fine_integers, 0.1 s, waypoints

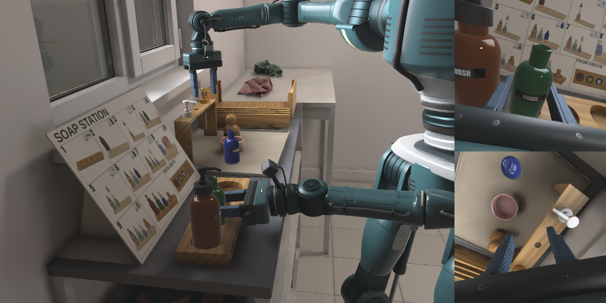R 384 -569 1049, 0 0 -100, 98 18 0, 52. L 521 -99 906, 86 -50 -12, -50 -87 1, 52. Base. Camera 749 650 1315, -31 -88 -35, -94 35 -5
38375,-56916,104855,-20174,-24082,-13,5226,52110,-9857,90591,20533,-5430,18122,5241,0,0,0

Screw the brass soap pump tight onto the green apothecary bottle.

36046,-64993,105610,-16246,-26917,189,5226,52085,-9879,90566,20669,-5251,18104,4288,23,16,7
